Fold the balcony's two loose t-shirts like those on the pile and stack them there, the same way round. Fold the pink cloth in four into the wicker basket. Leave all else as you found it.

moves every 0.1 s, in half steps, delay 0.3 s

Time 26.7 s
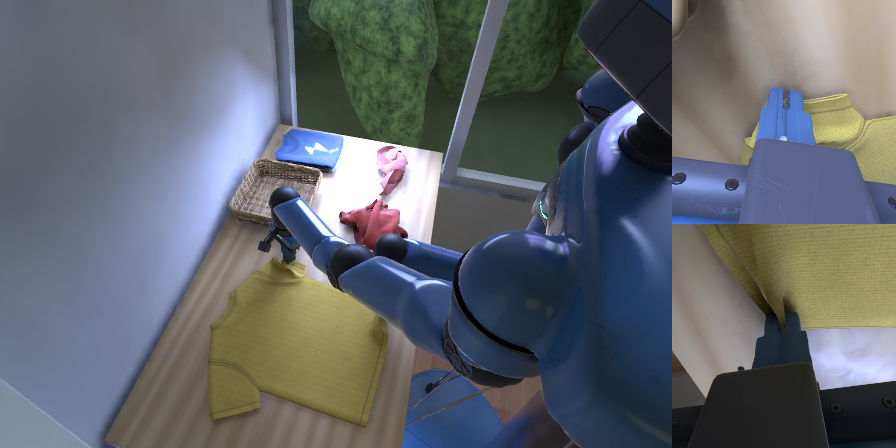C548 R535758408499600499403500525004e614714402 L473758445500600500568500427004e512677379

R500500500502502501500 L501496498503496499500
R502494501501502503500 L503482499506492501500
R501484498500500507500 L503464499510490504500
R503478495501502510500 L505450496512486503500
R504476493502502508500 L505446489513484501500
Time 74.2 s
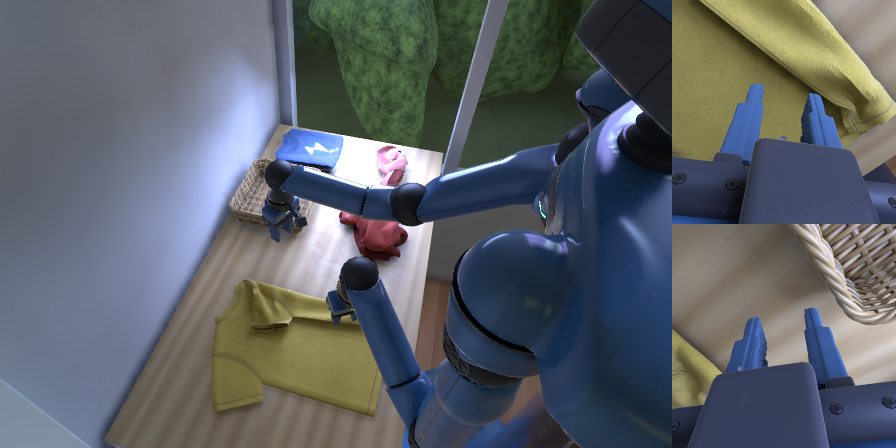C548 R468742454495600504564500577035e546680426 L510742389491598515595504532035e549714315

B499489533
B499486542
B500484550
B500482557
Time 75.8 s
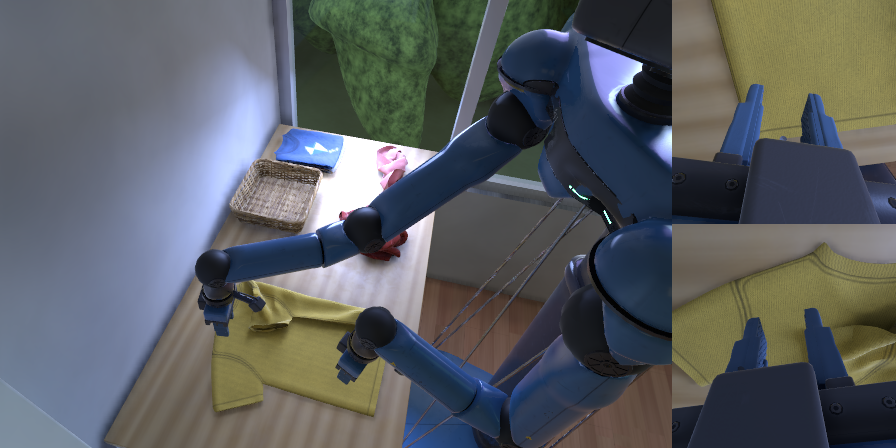C548 R439743380493600500505500600035e519680405 L513742354484598506555504583035e590714320

B500484549
B500487541
B500491531
B499494521
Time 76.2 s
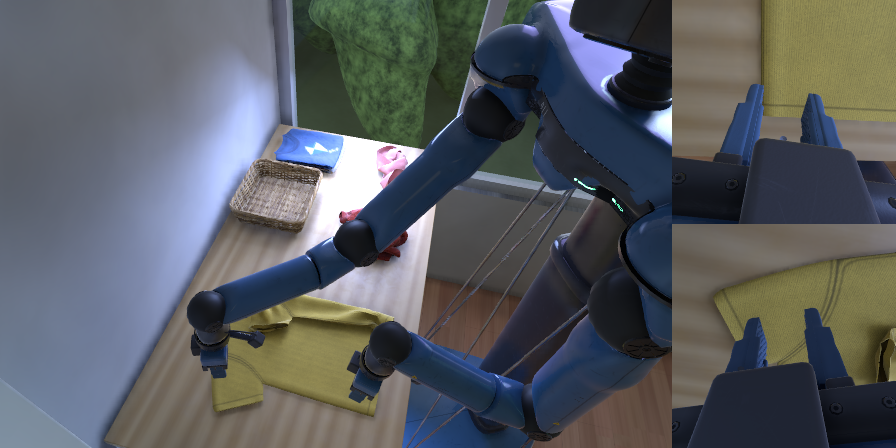C548 R441742356493600499485500599035e514680396 L518742345483598503538504592035e600714326

B499496512
hold
hold
hold
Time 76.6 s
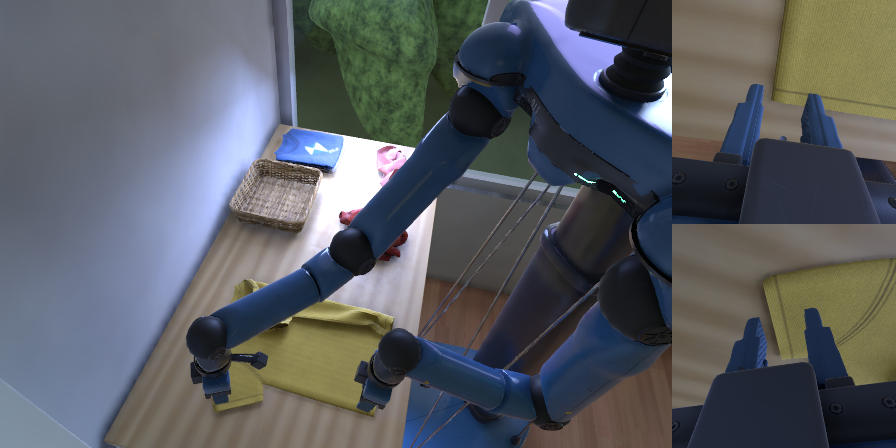C548 R444743343494600499475500597035e513680391 L522742341483598501528504596035e606714330

hold
R498508499 L502510501499500497497
R497520501500500500496 L503520502500500493500
R494530501501502498500 L502532504501500491500
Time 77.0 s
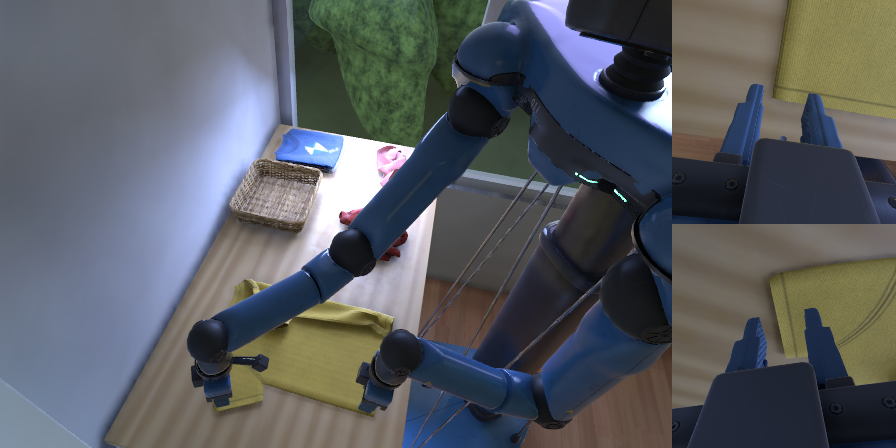C548 R444743343494600498475500597035e512680391 L522742341483598501528504596035e606714330

R493538500501502498495 L501540503500500488500
R496542500 L501544503499500486496
R498542499 L501544503499500486500
R498532499498500499500 L501534503498500487500
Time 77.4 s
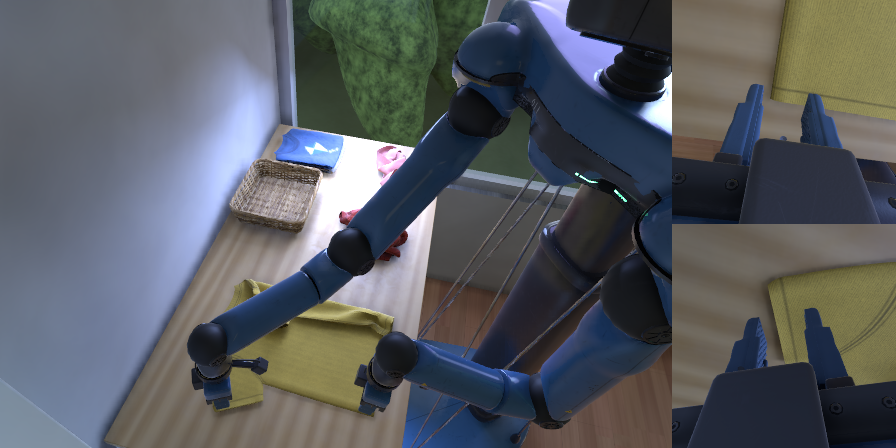C548 R443747343494600499475500597031e511678390 L522746341487599501528502596034e605714331

R500522500 L500522500499500490500
L500512500
hold
hold
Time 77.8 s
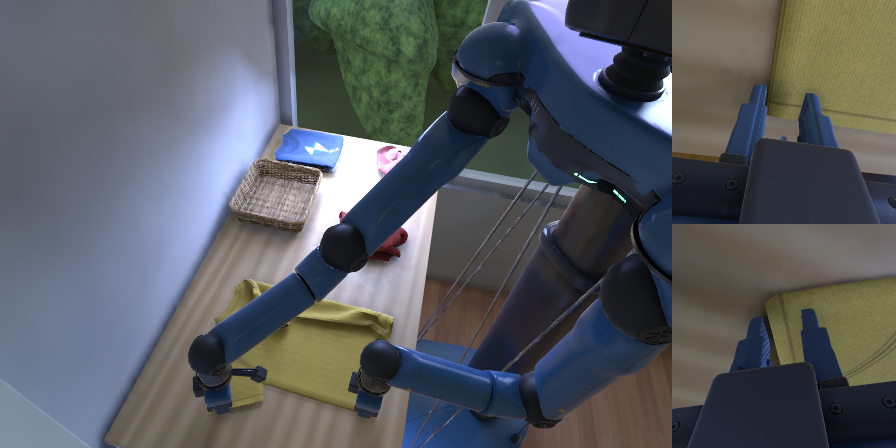C548 R443756343495600499476500597030e507670387 L522756341499600500528500596030e600714331

R500500500
hold
hold
hold
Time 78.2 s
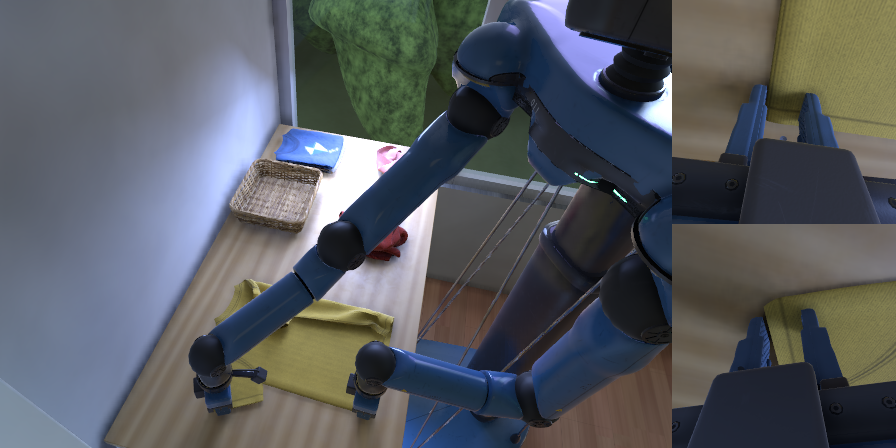C548 R443757343495600498476500597030e506670387 L522757341500600500528500596030e600714331

R502502501 L502500501
R500504500 L502502501
R500506500 L500502500
R500506500 L500502500
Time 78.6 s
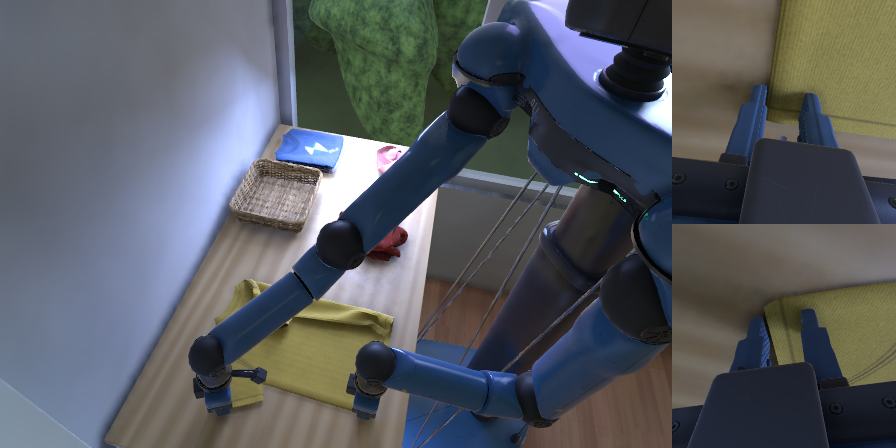C548 R443757343495600498476500597030e506669387 L522757341500600500528500596030e600714331

R502506501 L500504500
L500504500
hold
L500502500
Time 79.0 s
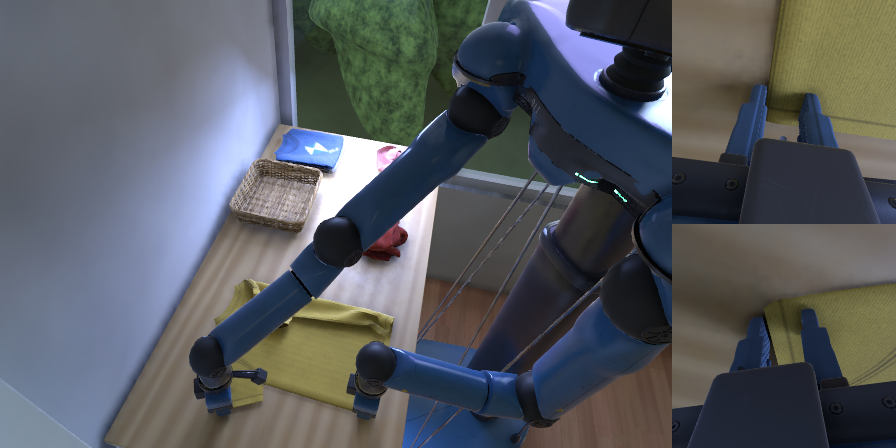C548 R443758343495600498476500597030e504665386 L522758342500600500528500596030e600714331

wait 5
R500504500
hold
Re507524504 Le497506501
Re514538508
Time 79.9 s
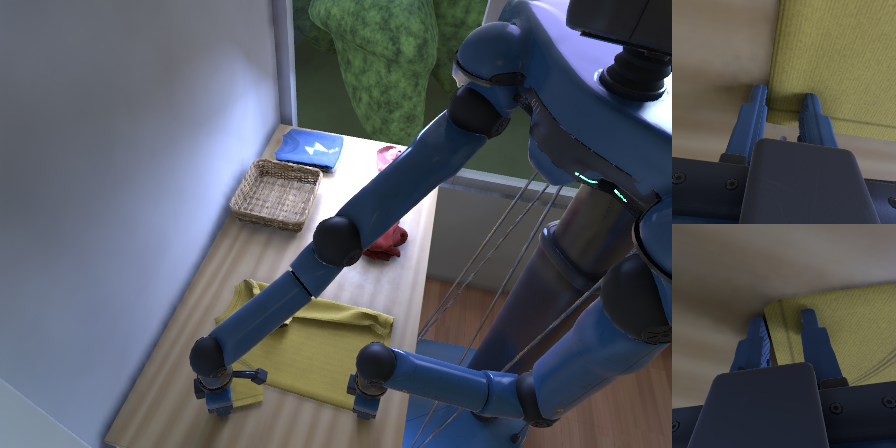C548 R443758343495600499476500597030e504665386 L522758342500600501528500596030e601714331

Re512532507
Re509524505
Re507520504
Re507518504
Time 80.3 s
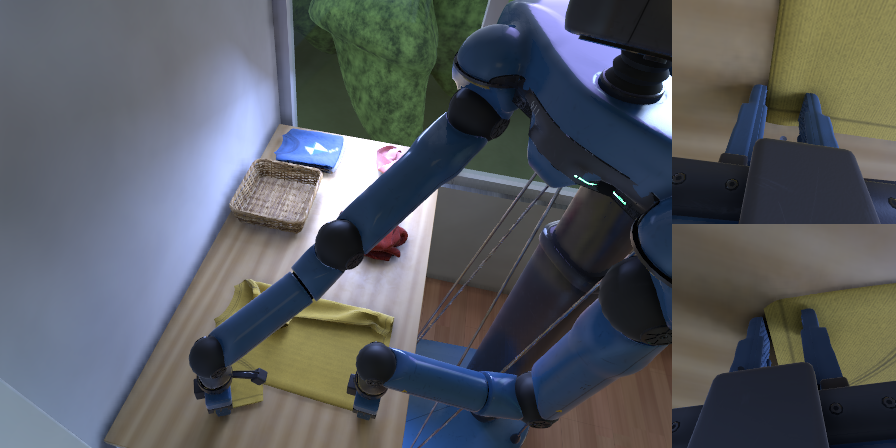C548 R443758343495600499476500597030e506670387 L522758342500600501528500596030e600715331

hold
Re505514503
hold
Re503514502
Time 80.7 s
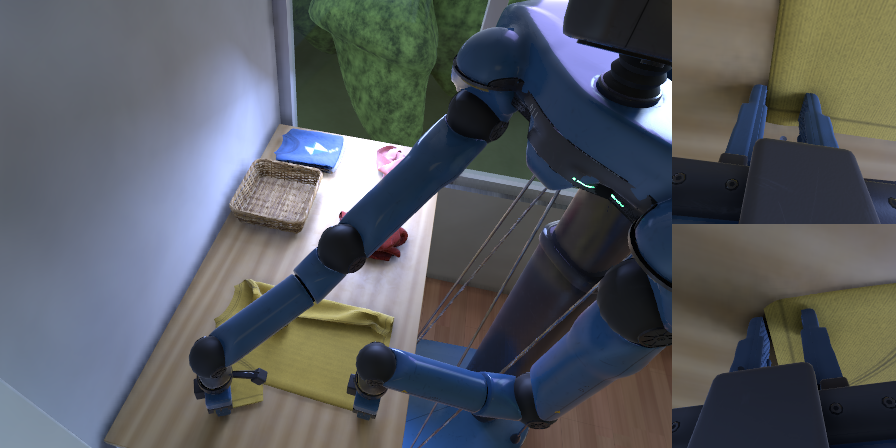C548 R443758343495600499476500597030e507673388 L522758342500600501528500596030e600716331

hold
hold
hold
hold
